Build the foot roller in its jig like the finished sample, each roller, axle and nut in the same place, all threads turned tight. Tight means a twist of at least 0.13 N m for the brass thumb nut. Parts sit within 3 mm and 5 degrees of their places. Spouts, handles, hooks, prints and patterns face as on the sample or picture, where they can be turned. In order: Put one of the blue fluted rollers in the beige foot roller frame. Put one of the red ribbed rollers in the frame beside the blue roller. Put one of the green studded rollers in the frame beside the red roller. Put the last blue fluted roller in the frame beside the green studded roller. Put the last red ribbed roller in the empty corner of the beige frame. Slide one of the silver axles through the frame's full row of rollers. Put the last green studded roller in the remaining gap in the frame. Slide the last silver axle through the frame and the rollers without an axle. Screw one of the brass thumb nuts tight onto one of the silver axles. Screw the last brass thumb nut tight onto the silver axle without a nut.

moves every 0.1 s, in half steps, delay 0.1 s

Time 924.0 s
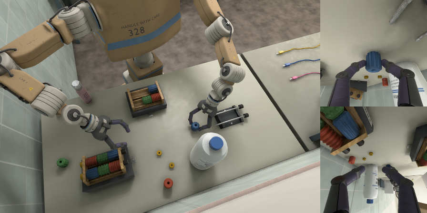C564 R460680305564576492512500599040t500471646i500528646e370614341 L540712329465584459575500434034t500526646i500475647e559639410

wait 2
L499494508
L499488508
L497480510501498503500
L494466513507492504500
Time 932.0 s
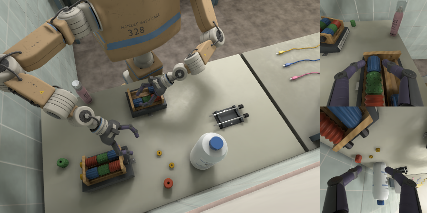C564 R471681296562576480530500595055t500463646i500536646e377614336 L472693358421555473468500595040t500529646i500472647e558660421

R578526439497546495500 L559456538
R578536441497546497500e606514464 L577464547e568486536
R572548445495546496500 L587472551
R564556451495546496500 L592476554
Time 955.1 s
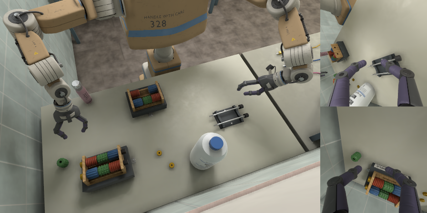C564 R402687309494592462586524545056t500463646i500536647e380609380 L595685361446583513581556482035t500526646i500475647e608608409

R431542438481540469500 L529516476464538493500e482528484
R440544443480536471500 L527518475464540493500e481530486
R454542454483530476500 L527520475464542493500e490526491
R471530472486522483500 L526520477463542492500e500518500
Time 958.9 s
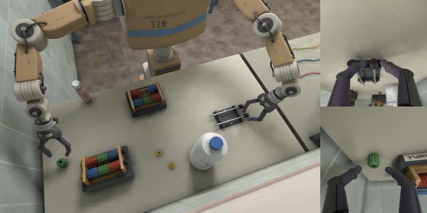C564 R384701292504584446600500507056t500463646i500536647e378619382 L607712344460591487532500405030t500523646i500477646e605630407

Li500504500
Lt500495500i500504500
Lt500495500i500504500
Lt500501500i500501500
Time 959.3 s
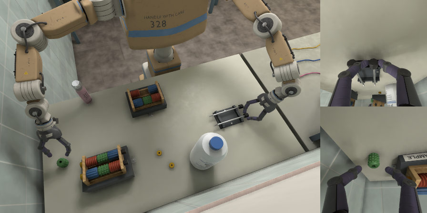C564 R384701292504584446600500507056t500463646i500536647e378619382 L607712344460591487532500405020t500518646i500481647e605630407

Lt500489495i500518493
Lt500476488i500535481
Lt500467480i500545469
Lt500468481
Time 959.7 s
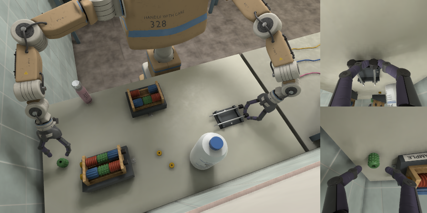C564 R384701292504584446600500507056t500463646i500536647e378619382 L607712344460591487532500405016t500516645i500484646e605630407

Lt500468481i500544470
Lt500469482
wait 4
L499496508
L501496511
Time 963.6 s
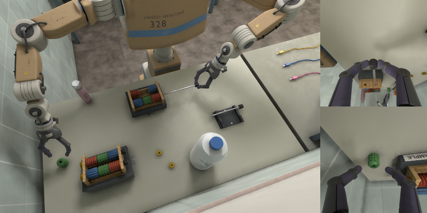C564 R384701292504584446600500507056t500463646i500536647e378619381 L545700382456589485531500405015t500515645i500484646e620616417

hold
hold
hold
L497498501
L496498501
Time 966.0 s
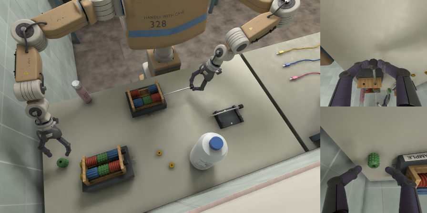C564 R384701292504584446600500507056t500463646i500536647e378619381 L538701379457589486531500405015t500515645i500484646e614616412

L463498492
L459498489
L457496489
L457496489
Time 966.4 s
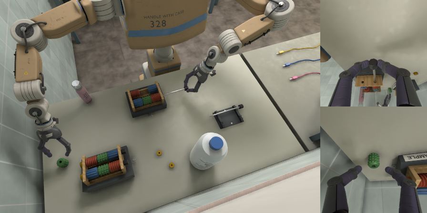C564 R384701292504584446600500507056t500463646i500536647e378619381 L530701376457589486531500405015t500515645i500484646e607617407

L457498489
L459498489
L459498489
L459498489
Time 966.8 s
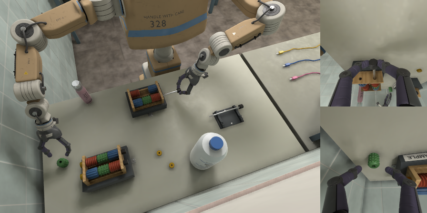C564 R384701292504584446600500507056t500463646i500536647e378619381 L519701373457589486531500405015t500515645i500484646e596618401

L459496489
L459496489
L463498490
L469498492
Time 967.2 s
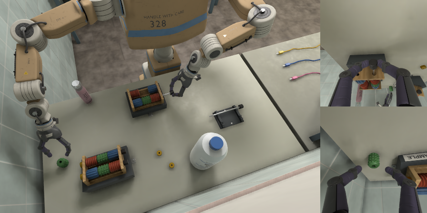C564 R384701292504584446600500507056t500463646i500536647e378619381 L510701370457589486531500405015t500515645i500484646e587619399

L475498494e467494492
L480498496e473494493
L484498497e477502493
L488498498
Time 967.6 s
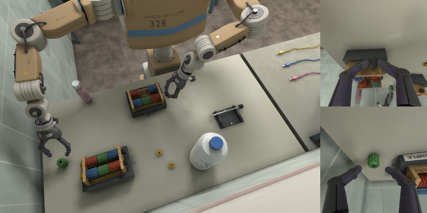C564 R384701292504584446600500507056t500463646i500536647e378619381 L505701368457589486531500405015t500515645i500484646e583617398

L491500501
L495500503
hold
hold
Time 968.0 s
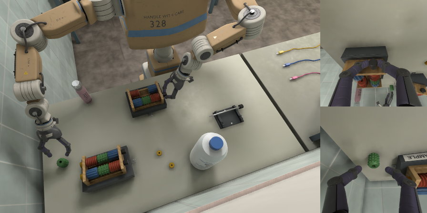C564 R384701292504584446600500507056t500463646i500536647e378619381 L503701367457589486531500405015t500515645i500484646e581618397

hold
L499498502
L497498501
L496500501
L495500503
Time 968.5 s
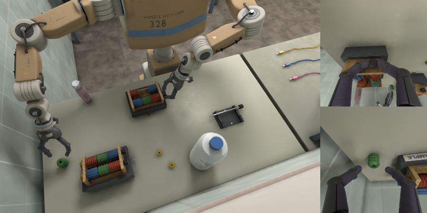C564 R384701292504584446600500507056t500463646i500536647e378619381 L502701367457589486531500405015t500515645i500484646e580618397

L495498503
L494498500
L494500500
L501498503
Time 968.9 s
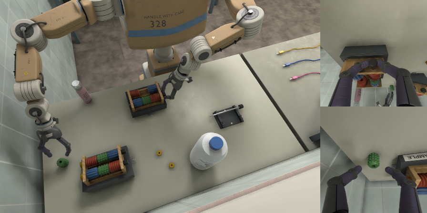C564 R385701292504584446600500507056t500463646i500536647e378619381 L502701367457589486531500405015t500515645i500484646e579618397

hold
hold
hold
hold
hold
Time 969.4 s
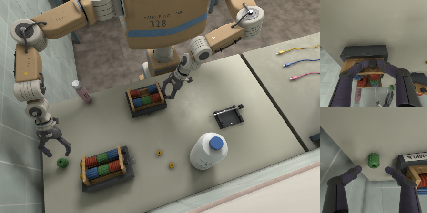C564 R384701292504584446600500507056t500463646i500536647e378619381 L502701367457589486531500405015t500515645i500484646e579618397

R502500501t500503500i500497500 Lt500474486i500540475
R503508497i500495499 Lt500488495i500519492
R504516493i500497500 Lt500501500i500500501
R504522489t500504500i500493499 L501498503t500503500i500498500
R502526486t500501500i500501500 L505492504t500504500i500496500
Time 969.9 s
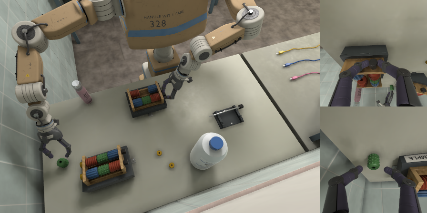C564 R385704290504584446600500507050t500466646i500533646e380620378 L502700367457589486531500405018t500517645i500482646e579618397

R505526485 L507484504
R506520489t500499500 L510476507
R502514492t500499500 L512474508t500501500
R501506498 L511478506t500502501i500499501
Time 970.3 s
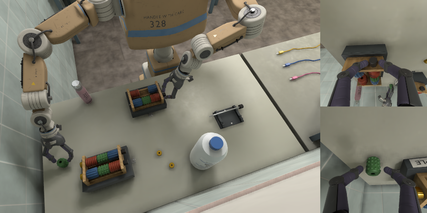C564 R385710286504584446600500507050t500467646i500533646e384623374 L503697367457589486531500405025t500520645i500479646e582615398

R503502499 L509482505t500502501
Lt500502501i500499501
Li500499500
Rt500505500i500495500 Lt500501500
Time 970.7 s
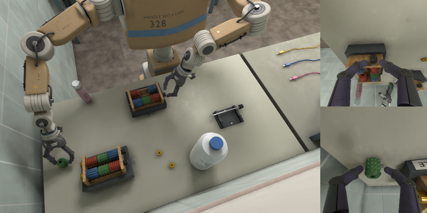C564 R385712286504584446600500507050t500466646i500533646e385624373 L504695368457589486531500405028t500522646i500478647e583614398

hold
hold
Rt500505500i500495500
Rt500505500i500496500
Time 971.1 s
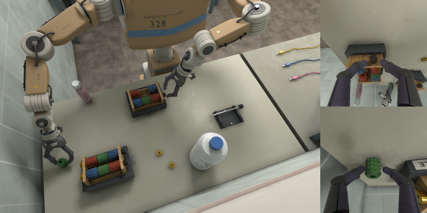C564 R385711286504584446600500507042t500471646i500529646e385624373 L504695368457589486531500405029t500523646i500477647e583614398

Rt500505500i500496500
Rt500501500i500499500
Rt500504499i500492498
Rt500508497i500486496
Rt500511497i500483495
hold
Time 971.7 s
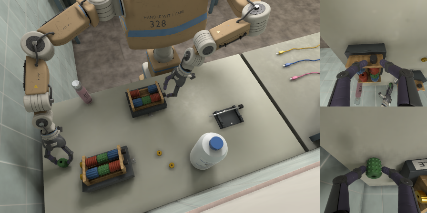C564 R385711286504584446600500507035t500474646i500526646e385624373 L504695368457589486531500405029t500523646i500477647e583614398

Rt500511497i500483495
hold
hold
R503486505 L514496502t500503500i500497500
R504476508503502499500 L529496501
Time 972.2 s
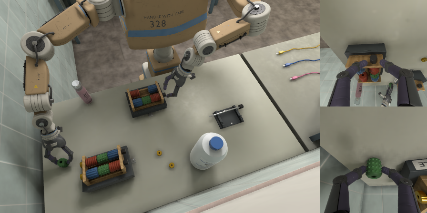C564 R385712286504584446600500507034t500475646i500526646e385624373 L504695368457589486531500405029t500523646i500477647e583614398

R513462512506504495500 L551496499501500498500i500498500
R521448521511508491500 L571498495
R532438533517512486500 L586498494
R543430543524516483500 L600498494
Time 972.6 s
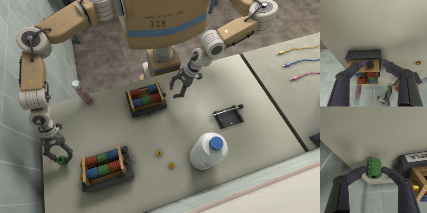C564 R387705288505586449600496503034t500475646i500526646e383620375 L514694367457589486531500405034t500526646i500475647e591613400

R553434552529520480500 L603498493
R563440560531522476500 L605500491e559490533
R566450565531522476500 L603500493501500498500
R566458569533520477500e508476494 L600500494
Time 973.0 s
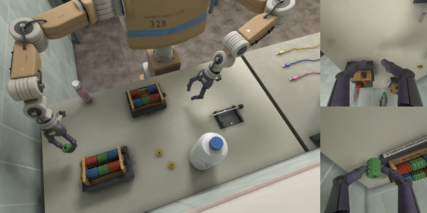C564 R399691299513593465597482487034t500475646i500526646e382613376 L537695365457589486531500405035t500526646i500475647e607612408

R570466570533520475500e508480494 L600502494
R574472572533522475500 L603502493501498498500
R575476574533522475500 L604502491
R573480573531520476500 L603504493501500498500
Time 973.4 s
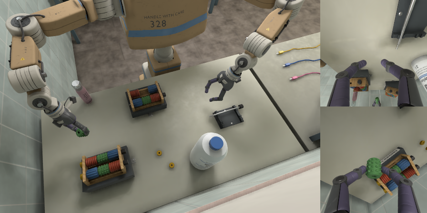C564 R414684314525595484589471466034t500475646i500526646e382610377 L560695363458590486531500405035t500526646i500475647e618611416

R573486575531520476500 L601506492
R575488576533520475500 L601506492501500498500
R575492576533522475500 L603508493
R575494574531522474500 L600510494
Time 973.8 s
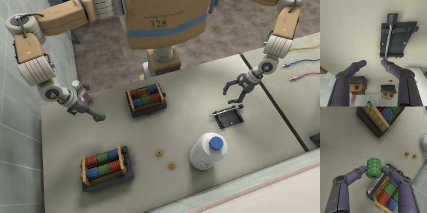C564 R430681330541591501577466445034t500475646i500526646e380612379 L582697360459590487531500405035t500526646i500475647e624612421

R573496575531520474500 L588510494
R575500576531520474500 L575510494
R575506576531522474500 L553508498
R574510578532522472500 L534504500
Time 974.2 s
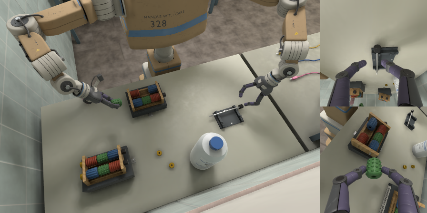C564 R448681348559580513558470425034t500475646i500526646e375617385 L604700359459590487531500405035t500526646i500475647e624614421

R573514575532522472500 L516500501
R571518573531522474500
R561520565528518477500 L499498502501500498500
R551522556523516480500
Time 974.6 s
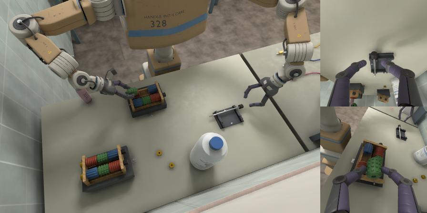C564 R462684362573566519542479412034t500475646i500526646e373621389 L607701358459590487531500405035t500526646i500475647e623614420

R536516539517512485500
R523510526512508489500
R512506516
R504500508501502498500
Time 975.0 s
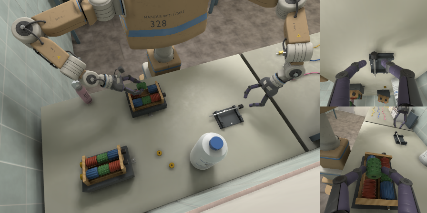C564 R471687371581555520532487406034t500475646i500526646e373623389 L607701358460591487531500405035t500526646i500475647e623614420

hold
R501498503
hold
hold
hold
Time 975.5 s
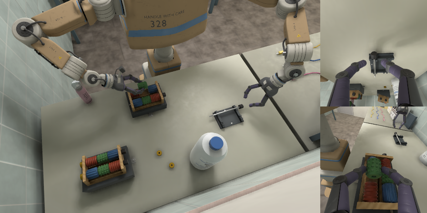C564 R472688372582554520531487406034t500475646i500526646e373624389 L607701358460591487531500405035t500526646i500475647e623614420

hold
R499498502 L499498504
hold
R499498502 L499498504
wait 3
R501500503
R501502503
R501504503
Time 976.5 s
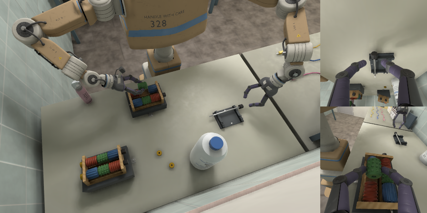C564 R472689371582554520531487406034t500475646i500526646e373624389 L607701358460591487531500405035t500526646i500475647e623614420

R501506503501500498500
R501508503
R501508503
R501508503
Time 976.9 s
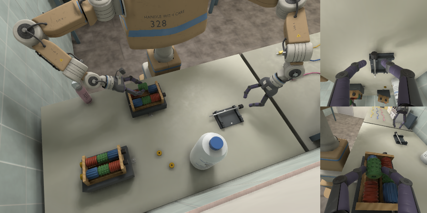C564 R472691371582553520531487406034t500475646i500526646e374625388 L607701358460591487531500405035t500526646i500475647e623614420

R501508503
R499508502
R499508502
R501504503
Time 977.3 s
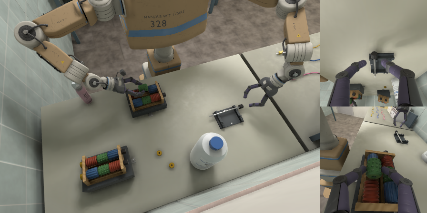C564 R472693371582553520531487406034t500475646i500526646e374625387 L607701358460591487531500405035t500526646i500475647e623614420

R501502503
hold
hold
R499498502
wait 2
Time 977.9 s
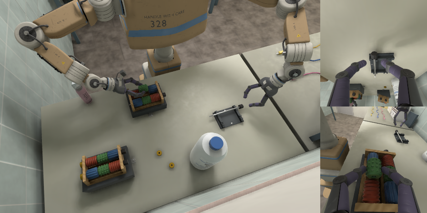C564 R472694371582553520531487406034t500475646i500526646e374626387 L607701358460591487531500405035t500526646i500475647e623614420

R501500503
R501504503
R499510502
R499516504
R501518504
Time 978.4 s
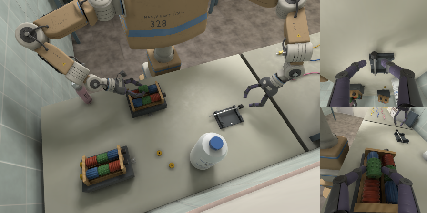C564 R472695371582553520531487406034t500475646i500526646e375626386 L607701358460591487531500405035t500526646i500475647e623614420

R499518502
R499514502
R499510502
R500510500
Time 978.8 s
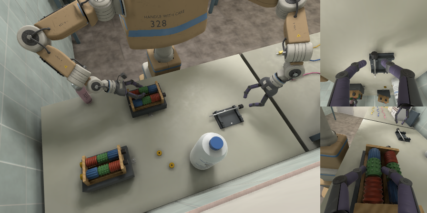C564 R472699372582553520532487406034t500475646i500525646e376627385 L607701358460591487531500405035t500526646i500475647e623614420

R501506496t500509497i500489497
Rt500503499i500497499
Rt500499500i500502500
Rt500499500i500504500
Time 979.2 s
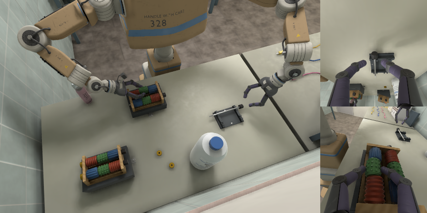C564 R472700372583553520531486406034t500473646i500524646e376628385 L607701359460591487531500405035t500526646i500475647e623614420

R501506498
Ri500504500
hold
Ri500505501
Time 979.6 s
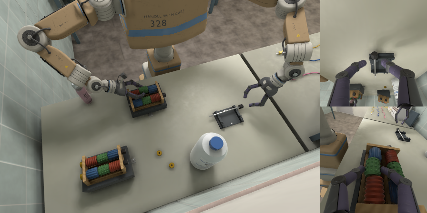C564 R472700372583553519531485406036t500471646i500524646e376628385 L607701359460591487531500405035t500526646i500475647e623614420

Ri500506501
Ri500507501
Ri500507501
Ri500508501
Rt500502499i500509501
R501504496 Li500501500
R501498496i500510501 L497504501t500496499i500507498
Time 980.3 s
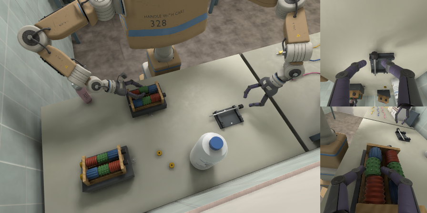C564 R472700372583553519531485406036t500471646i500524646e376628385 L607701359460591487531500405035t500526646i500475647e623614420

R501492496 L496510499t500499500i500501500
R501478496i500510501 L492518498t500494499i500508498
R501466498 L490526497t500500501i500498501
R501462504t500499501i500503501 L488530498
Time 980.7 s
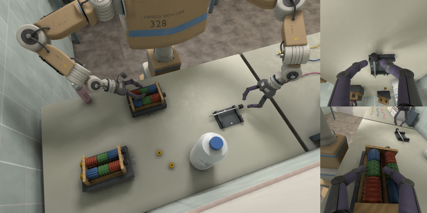C564 R472697371582553520531487406043t500473645i500532647e375627386 L605704358460591487531501405026t500522645i500480646e622616419

R499462504i500496500 L487528500
R499468504 L489526501t500501500
R501480503i500495500 L492518499
R501490503i500497500 L494512500
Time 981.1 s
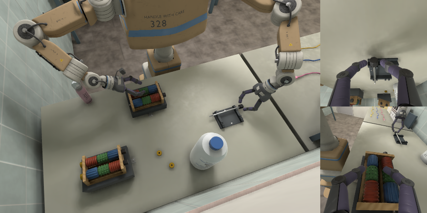C564 R472690372582554520531487406042t500471646i500530647e374625388 L603711357459591487531501405030t500524646i500477647e620620417

L497504501498498499500
hold
hold
hold
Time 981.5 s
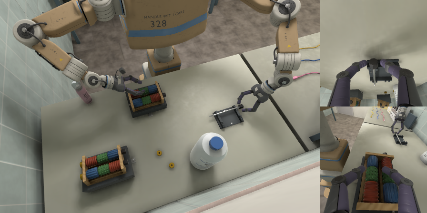C564 R472690372582553520531487406040t500471646i500528647e373625389 L602712356460591486532500405030t500524646i500477647e620622417

Lt500495500i500505500
hold
Lt500495500i500505500
Lt500495500i500506500
Lt500495500i500505500
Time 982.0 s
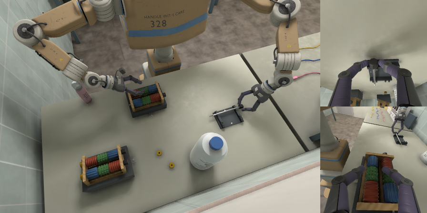C564 R472690372582553520531487406040t500471646i500528647e373625389 L602712356460591486532500405022t500519646i500481647e620622417

Lt500494498i500509497
Lt500482491i500527486
Lt500471483i500542472
Lt500468480i500546467
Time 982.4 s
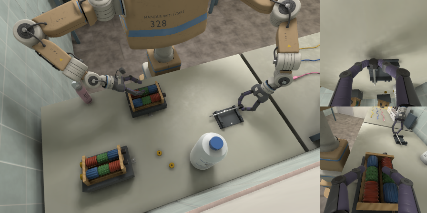C564 R472690372582553520531487406040t500471646i500528647e373625389 L602712356460591486532500405017t500517646i500484646e620622417

Lt500468481i500545468
hold
hold
R497486503 L499490504
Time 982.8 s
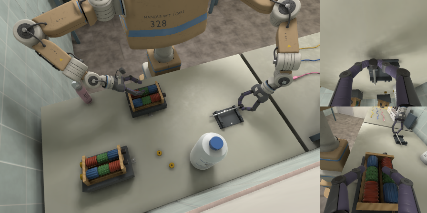C564 R472690372582553520531487406040t500471646i500528647e373625389 L602712356460591486532500405015t500515645i500484646e620622417

R490470505 L499480504
R479452508 L493466508
R470436509 L486454512
R460422513 L470446522499500502500
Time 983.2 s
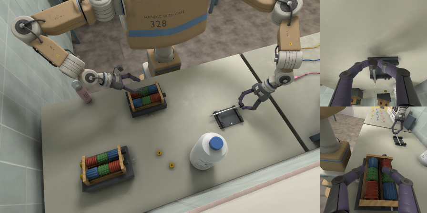C564 R468682372582553520531487406040t500471646i500528647e370622396 L601707357460591486532500405015t500515645i500484646e623617420

R452416514 L454444532
R443416515 L439448541
R436422516e486504557 L429458547501502503500
R428430517e489508553 L423468551501502504500
